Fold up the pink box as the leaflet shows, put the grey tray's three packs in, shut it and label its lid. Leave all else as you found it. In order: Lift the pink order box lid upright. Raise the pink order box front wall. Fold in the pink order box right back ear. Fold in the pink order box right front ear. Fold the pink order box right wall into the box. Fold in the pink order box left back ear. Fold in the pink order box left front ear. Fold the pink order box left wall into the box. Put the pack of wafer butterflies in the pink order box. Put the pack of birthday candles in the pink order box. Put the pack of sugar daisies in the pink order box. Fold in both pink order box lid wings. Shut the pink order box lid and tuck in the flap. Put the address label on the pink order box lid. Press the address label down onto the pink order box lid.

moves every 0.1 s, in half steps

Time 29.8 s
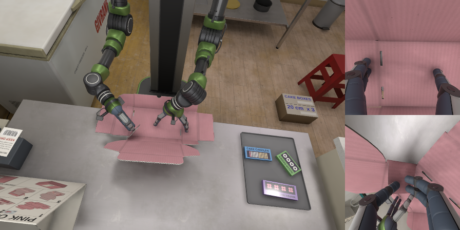C558 R473695349558571459462568563010t500486645i512513647m488513647e450652466 L516706359500598482401502511126t500575645i512426647m488425647e556651450

R558530477489504507500t500500501
R542528479
R525518486
R492486504503498499500 Lm500520505
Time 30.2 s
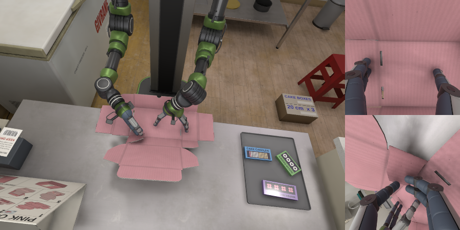C558 R480699346555570455461570560010t500486646i512513647m488513647e451652465 L516706359500598482401502511126t500575645i512426647m488425647e556651450

R456452520508496495500
R419426527514496492500
R395418523517496489500
R391434506514496490500 Lt500490504
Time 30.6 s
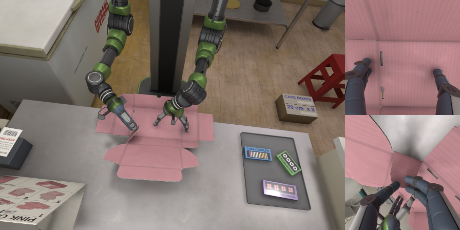C558 R471690349558570459462568563010t500486646i512513647m488513647e449652466 L516706359500598482401502511126t500576645i512426647m488426646e556651450

R401456495511496493500 Lm500520506
R432484517504490495500
R464504551498484495500
R506526575493476495500
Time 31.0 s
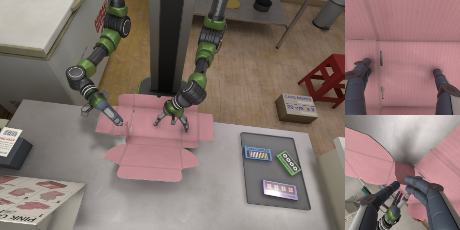C558 R459685350562570464462566564010t500486646i512513647m488513647e446652463 L516706359500598482401502511126t500576645i512426647m488425646e556651450

R533540583491470496500
R529538588489470502500 Lm500521506
R509528595490472505500
R485510601488476508500
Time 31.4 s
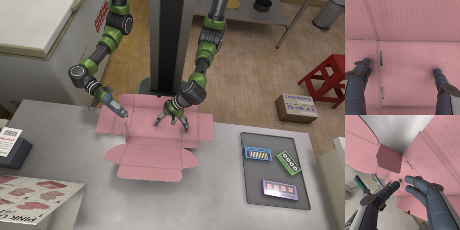C558 R462690365567568470453570554010t500486646i512513647m488513647e448653470 L516706359500598482401502511126t500575645i512426647m488425646e556651450

R472496603488478510500 Lt500490504
R465482598489478513500
R462472595489474517500
R460472596490470522500
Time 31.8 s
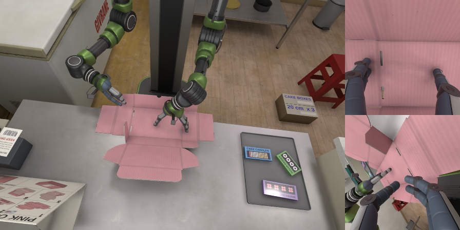C558 R457689380566570474443570543010t500486646i512513647m488513647e451653478 L516706359500598482401502511126t500575646i512426647m488425646e556651450

R461482599491468524500 Lm500522507
R473506601492470527500 Lt500489503
R491532599494474528500
R517558579495482526500
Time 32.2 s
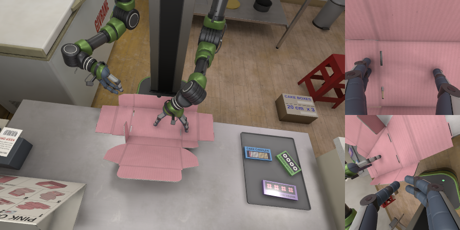C558 R452688396560577479428563529010t500486646i512513647m488513647e455653483 L516706359500598482401502511126t500575645i512426647m488425647e556651450

R538574553495488524500 Lm500522506
R545574523497494520500
R540562502496498516500
R528540493496500511500 Lt500490504
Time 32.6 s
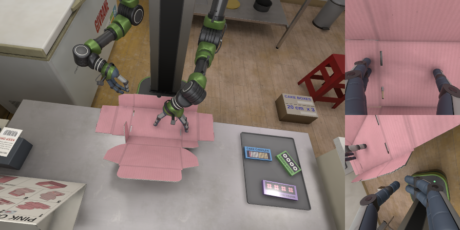C558 R457699402552583480420555524010t500486646i512513647m488513647e459653490 L516706359500598482401502511126t500575645i512426647m488425647e556651450

Lm500522506
hold
Lt500489505
Lm500523505
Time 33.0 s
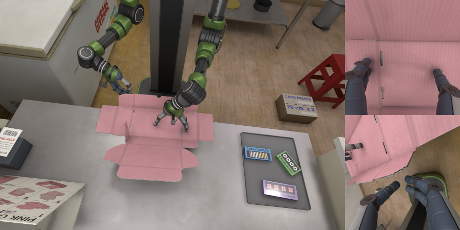C558 R459702401549584479419554523010t500486646i512513647m488513647e459652492 L516706359500598482401502511126t500575645i512426647m488426647e556651450

hold
R498500495498500499500
R487500472485498501500
R477498447469494503500
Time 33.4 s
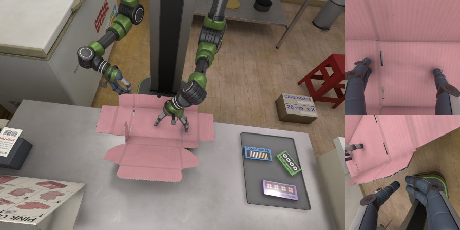C558 R459702401550584477419554522010t500486646i512513647m488513647e459652491 L516706359500598482401502512126t500576646i512426647m488426646e556651450

R476498427456488505500 Lm500522506
R482498418452486503500
R494492412476494489500t500500499
R508482411507504477500
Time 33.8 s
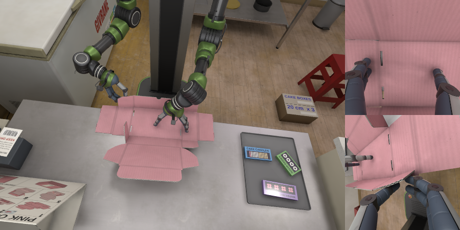C558 R456701389551577463418557505010t500486646i512513647m488513647e455653484 L516706359500598482401502512126t500575646i512426647m488426646e556651450

R532468414540512479500 Lt500488503
R559462424560516488500
R584470440575522500500
R601482459579528511500t500498501 Lt500489504
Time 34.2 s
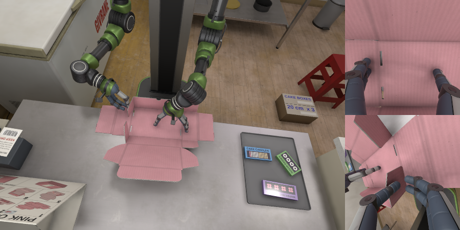C558 R462697377555581479424559526009t500487645i512513647m488513647e450653473 L516706359500598482401502512126t500575645i512426647m488425646e556651450

R599494475575528515500
R586502487565526516500 Lm500523507
R569508498551522513500t500498501
R552508504535516509500
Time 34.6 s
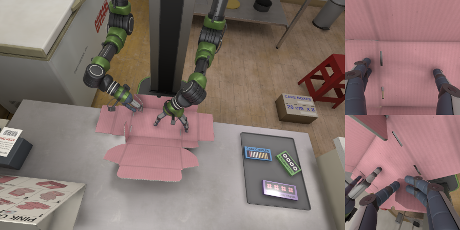C558 R476697375547588504425537555010t500486646i512513647m488513647e450653467 L516706359500598482401502512126t500575645i512426647m488426647e556651450

R512492502506504502500t500501500
R471470498479492494500t500501500 Lm500523506
R445460499459486489500
R437460502454482487500 Lt500489505
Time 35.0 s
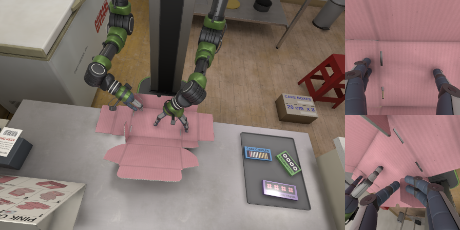C558 R475694375547588501425539553010t500486646i512513647m488513647e450653468 L516706359500598482401502512126t500575645i512426647m488426647e556651450

R438464507451482488500
R438468511451482488500
R432478522446482490500
R425492534438484494500t500496500i500504500m500503500
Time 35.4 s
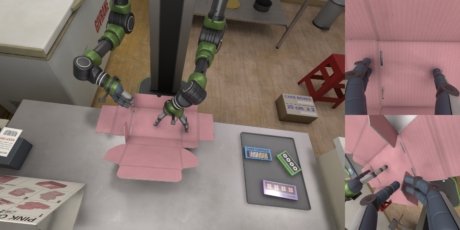C558 R465689376554583484424556533010t500486646i512513647m488513647e450653472 L516706359500598482401502512126t500575646i512426647m488426647e556651450

R417516544432488504500t500488500i500512500m500512500
R414538553430496515500t500480500i500520500m500520500 Lt500489504
R412550557431504525500t500476500i500525500m500525500
R414554559432512532500t500480499 Lt500489503
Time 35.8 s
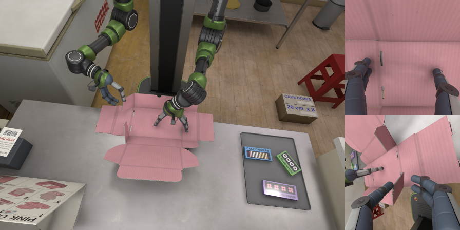C558 R452692383552574457421561508045t500468646i512530647m488530647e453653481 L516706359500598482401502512126t500575646i512426647m488426647e556651450

R418552559434516535500t500488499
R423554559437520538500t500493499
R429568552445522539500
R436586544454524543500t500499500 Lm500523505
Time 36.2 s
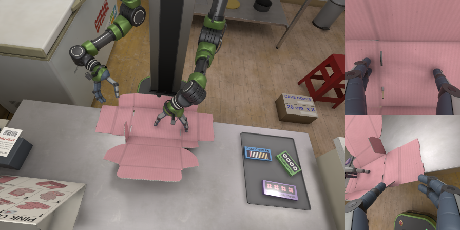C558 R439700391534561429411546498069t500455645i512541647m488540647e462652490 L516706359500598482401502512126t500575645i512426647m488426647e556651450

R445604522475528544500t500501500
R449610498493534542500t500502500
R458594476505534532500t500503500
R464570465511532523500
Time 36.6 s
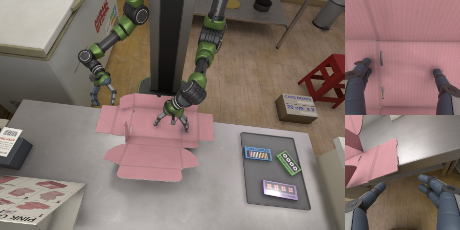C558 R430716392509558419404527509067t500456645i512541647m488541647e465652492 L516706359500598482401502512126t500575645i512426647m488426646e556651450

R475540469
R486520480
hold
Lm500523506
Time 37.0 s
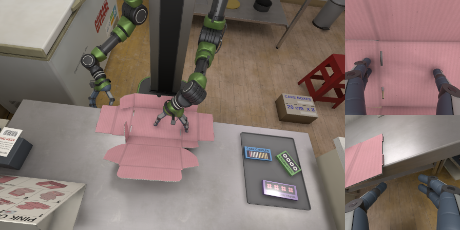C558 R426721389499561421404521518066t500458645i512541647m488541647e463652491 L516706359500598482401502512126t500575645i512426647m488426646e556651450

Lt500488505
hold
R498500499501502498500t500496500i500504500m500504500 Lm500523507
R489506502500512487500t500492500i500508500m500508500
R479510505498520476500
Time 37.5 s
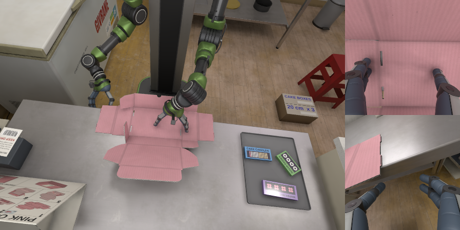C558 R425722389498561421405524521075t500453645i512546647m488545647e463652491 L516706359500598482401502512126t500575646i512426647m488426647e556651450

R487502501498520476500
R498486495500512483500 Lt500489504
R502456490504502489500
R502434490508494484500
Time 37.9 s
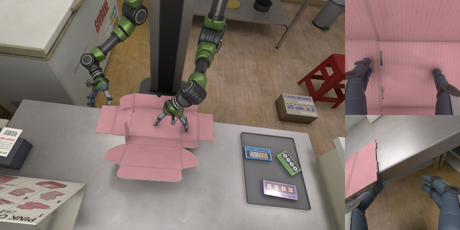C558 R424719388499562422409533527081t500451645i512549647m488548647e464652491 L516706359500598482401502512126t500575646i512426647m488426647e556651450

R506434489514494456500
R515448489519498422500
R526462488525502394500t500499501 Lm500522506
R533472491528504380500
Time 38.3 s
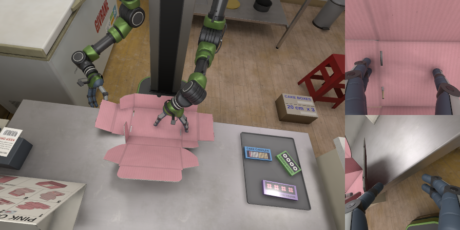C558 R427711387525565428428562531081t500450646i512549647m488548647e460653487 L516706359500598482401502512126t500575646i512426647m488426647e556651450

R536474494528504374500 Lt500489503
R538474495527504378500
R548468497526500397500
R560460499525496422500
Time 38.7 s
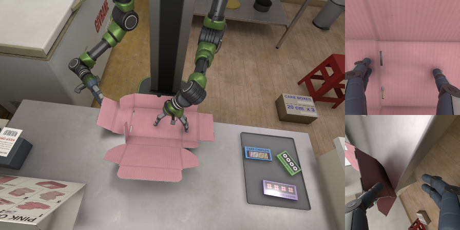C558 R433707387558550435471586542081t500450646i512549647m488548647e453653480 L516706359500598482401502512126t500575645i512426647m488426647e556651450

R572454501522492440500t500499499 Lt500490504m500522505
R580452502522490448500
R592458505522492448500t500498499
R605468510520494448500
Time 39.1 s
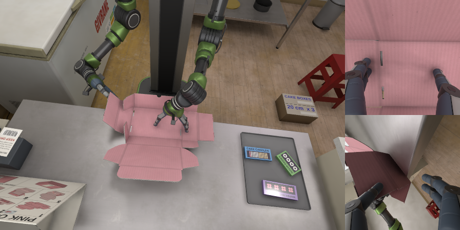C558 R447699388575535445499585553082t500449645i512549647m488548647e455653483 L516706359500598482401502512126t500575645i512426647m488426646e556651450

R608480508512506451500
R602490508506518455500 Lm500522506
R581494507507524453500
R561492504514520452500t500501501
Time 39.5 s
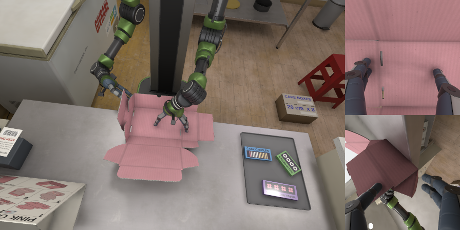C558 R462697389578518440525579556084t500448645i512549647m488548647e460652492 L516706359500598482401502512126t500575645i512426647m488426646e556651450

R538486489531508456500t500502501
R525478473548494464500
R516474457555484474500t500502500
R513474449554484482500t500502500
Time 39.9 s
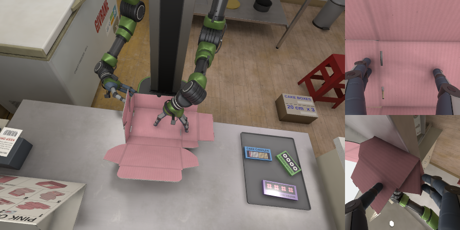C558 R467694386583516446536557573082t500450646i512549647m488549647e460652496 L516706359500598482401502512126t500575645i512426647m488426646e556651450

R510478446544486495500
R511480449536494511500
R524472460529514537500 Lt500490504
R539462476522532560500
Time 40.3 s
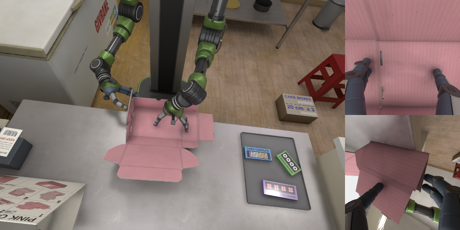C558 R469691379581533452532544584083t500450646i512552646m488549647e458652494 L516706359500598482401502512126t500575645i512426647m488426646e556651450

R545458489510524566500i500496500
R543462495496500561500i500494501 Lt500490504m500522507
R538476491495476547500i500497501m500499500
R535494487502464539500t500506500i500494501m500496500
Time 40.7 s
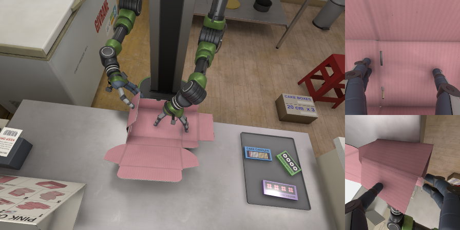C558 R474686378567555450521551584086t500450645i512554646m488551647e457650504 L516706359500598482401502512126t500575646i512426647m488426647e556651450

R531508486513458533500t500507500m500495500 Lm500522506
R526516488522460527500
R518518492520470520500
Rt500504500i500491500m500496500
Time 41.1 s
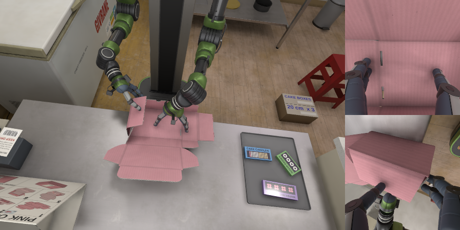C558 R478687377565568467497546589078t500455645i512553646m488547647e455652495 L516706359500598482401502512126t500575646i512426647m488426647e556651450

Rt500504500
Lm500522505
Rt500502500m500499500 Lt500491503
Rt500501500i500495500
Rm500501500 Lm500521505
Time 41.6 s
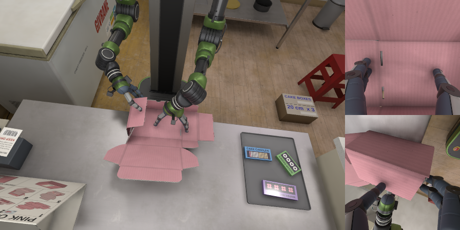C558 R478688377565571471493543590075t500455645i512551646m488544647e454652494 L516706359500598482401502512126t500575645i512426647m488426647e556651450

R503508499t500500501i500496500
R503510499i500496501m500502500
R503512499
R503514499i500497501
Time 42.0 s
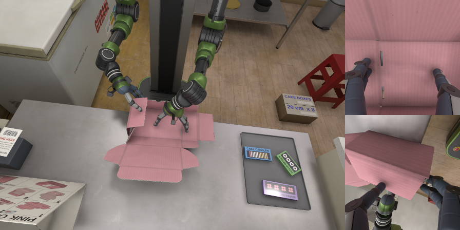C558 R478689377565571471493543590076t500455646i512551646m488545647e454652494 L516706359500598482401502512126t500575645i512426647m488426646e556651450

Lm500521506
Rt500500499
hold
hold
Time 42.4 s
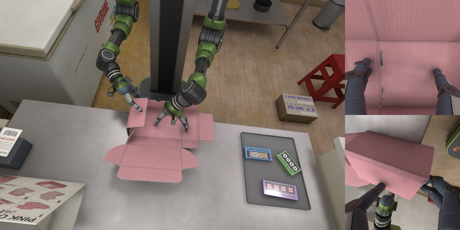C558 R478689377565571471493543590077t500454645i512551646m488546647e454652493 L516706359500598482401502512126t500575645i512426647m488426647e556651450

R500508500 L502504505t500489501i500508500m500514502
R500510500 L502484501502498501500t500487500i500512500m500514500
R500512500 L501462475501486503500i500511499m500513500
L498442442498470506500t500488500i500510499m500512500
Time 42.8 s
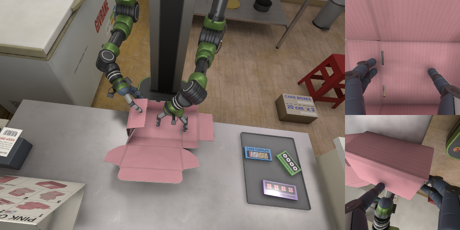C558 R478690376565571471493543590077t500454645i512551647m488546647e454653493 L516704358500599483400501508107t500563646i512438647m488439647e556651450

L497426416497456507500t500489500i500511500m500511500
R500508504 L499420406495450507500t500489500i500512500m500511500
L498418403495446507500t500489500i500511500m500511500
R500510504 L499414406493446506500t500488500i500510500m500508500
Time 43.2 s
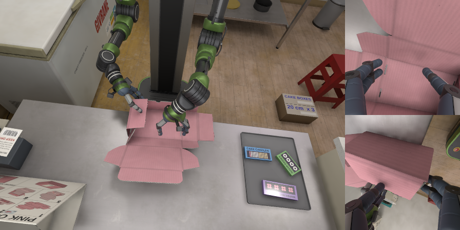C558 R478690376565571471493543590078t500453645i512550647m488546647e454652493 L516692343501598481402498482082t500550646i512451646m488451647e554648441

R500510504 L498412409493446506500t500498500i500503500m500502500
R499510504 L499408412492446505500t500494500i500506500m500505500
R499510504 L496406413495446507500t500501500i500500501m500501500
L497408411496446509500i500499500
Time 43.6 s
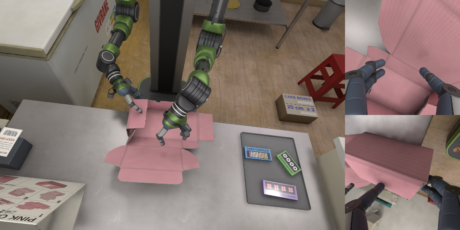C558 R478691376565571471493543590078t500453645i512550647m488546647e454652493 L516678329504598479411494455073t500545646i512455647m488455647e552644432

R501510503 L498410408502448511500i500498500m500499500
L500414404506448513500
R501510503 L502418398510448514500
L503422394512448513500
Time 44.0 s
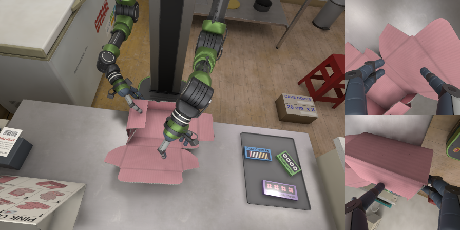C558 R478692376565571471493543590078t500453645i512550647m488546647e454652493 L516665314502599484428491432075t500547646i512454647m488455647e549636418

R500510504 L503436390514450514500
L500450385517450513500
R500510504 L501470389517454513500
L502490403515458510500
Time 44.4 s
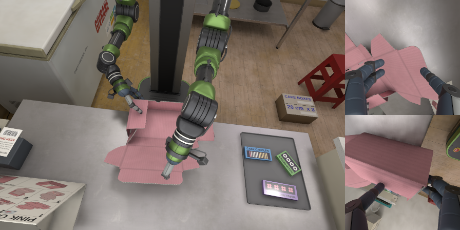C558 R479692376565571471493543590078t500453645i512550647m488546647e454652493 L516658297499600493448494415076t500547646i512454647m488455647e546619401

R499510504 L503520435510472508500
R499510504 L502546467505484504500
L502568490
R500508504 L501570503
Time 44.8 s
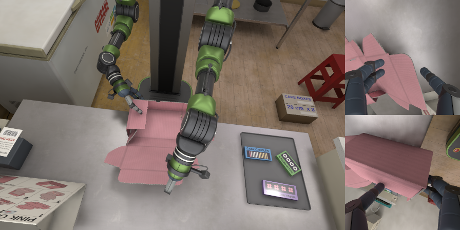C558 R478693376565571471493543590078t500453645i512550647m488546647e454652493 L517665290497600497457496410076t500547646i512454647m488455647e545608393

R501508503 L500544522
L501508543
L503474561
R499506504 L504452570
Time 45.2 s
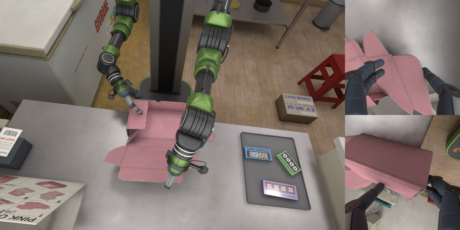C558 R479693376565571471493543590078t500453645i512550647m488546647e454652493 L517668295497600496457495410076t500547646i512454647m488455647e545615397

L503442572
L503438572499502502500
L505444572499504504500
L506448575497508507500
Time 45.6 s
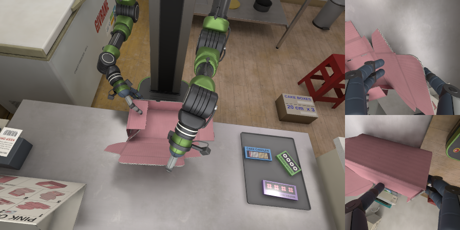C558 R478693376565571472493543590078t500453645i512550647m488546647e454652493 L517658307495600495456493410077t500548646i512454647m488455647e546625406

L509454578495512509500
L511454579494512511500
L510460581491514512500
L508464582491514512500
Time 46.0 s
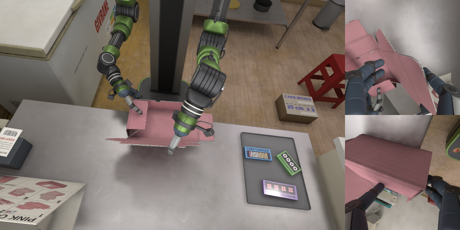C558 R478693376565571471493543590078t500453645i512550647m488546647e454652493 L518651318489599491451487414076t500548646i512454647m488455647e549633414

L509468585491514512500
L509470585492514510500
L508476586492514510500
L508482586491514512500
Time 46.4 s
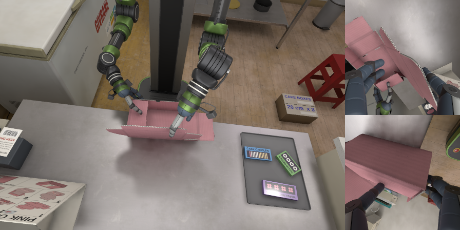C558 R478693376565571471493543590078t500453645i512550647m488546647e454652493 L519647330484598488446481418076t500548646i512454647m488455647e552640424

L509486589489514511500
L509490589489512511500
L509494591490512509500
L507498590493512508500t500499499
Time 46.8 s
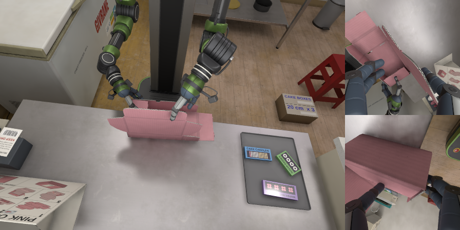C558 R478693376565571471493543590078t500453645i512550647m488546647e454652493 L520645345477596483442472423076t500548646i512454647m488455647e556646435

L507502590493512508500
L506504586493510508500
L506502564
hold
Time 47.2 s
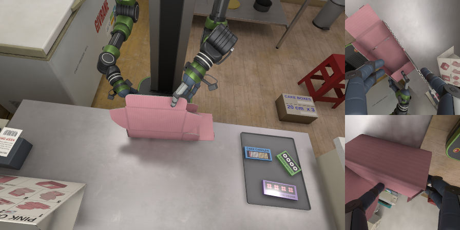C558 R478693377565571472493543590078t500453645i512550647m488546647e454652493 L521646356472594480440467427076t500547645i512454647m488455647e558650448

L502500518
L500500506t500499501
hold
hold
hold
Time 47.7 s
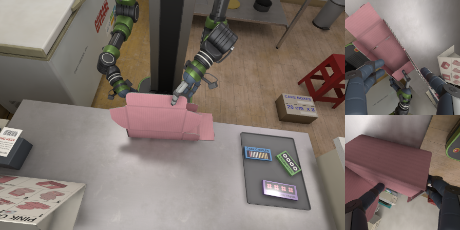C558 R478694377565571472493543590078t500453645i512550647m488546647e454652493 L521646358472594481439467428076t500547646i512454647m488455647e559651449

R502490501512490509500
R501486498523480517500
R500492494532476523500
R498504493535478522500
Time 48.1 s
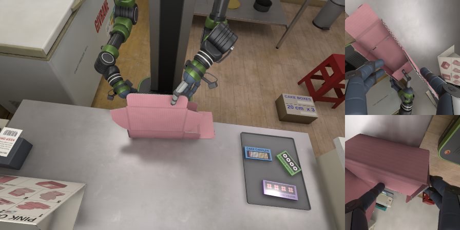C558 R479692376562577482483534592077t500454645i512550647m488546647e453653488 L521646358472594481439467428075t500547646i512454647m488455647e559651449

R498510495528484517500
R498508499
Lt500501500
hold
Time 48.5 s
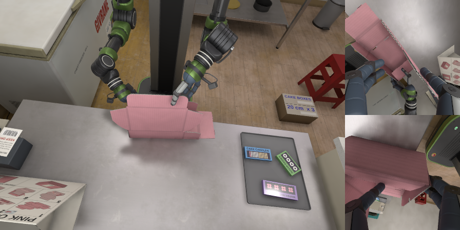C558 R478694376557582496475522594077t500454645i512549647m488546647e452653481 L521646357472594481439467428075t500547646i512454647m488455647e559651449

hold
Ri500498500
R499500502499498504500
R496502505492486522500t500499501i500499500m500501500 L501498498
